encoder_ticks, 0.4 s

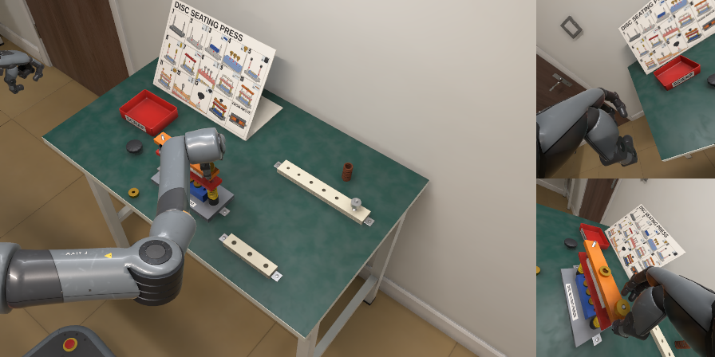R joints 62 55 -72 92 72 -41 12, 658 -115 181, 0 1 -100, 74 67 0, 46, tips 17 16 123, 26 78 124, 6 77 124, -13 40 66. L joints -20 72 6 119 45 -57 43, 491 469 205, 1 -1 -100, -97 -26 0, 19, tips 17 -22 108, 26 -70 109, 6 -44 75, -13 -40 67. Torso joints 731. Base. Camera 143 -816 1222, 45 42 -79, 69 -72 0
2756,2668,1225,3098,2872,1583,2181,46,17,16,123,26,78,124,6,77,124,-13,40,66,1825,2863,2111,3403,2559,1405,2538,19,17,-22,108,26,-70,109,6,-44,75,-13,-40,67,731,0,0,2048

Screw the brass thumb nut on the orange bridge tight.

2757,2668,1225,3100,2869,1581,2185,36,18,25,123,26,75,124,6,74,124,-13,40,66,1825,2863,2111,3402,2559,1405,2538,19,17,-22,108,26,-70,109,6,-44,75,-13,-40,66,731,0,0,2048
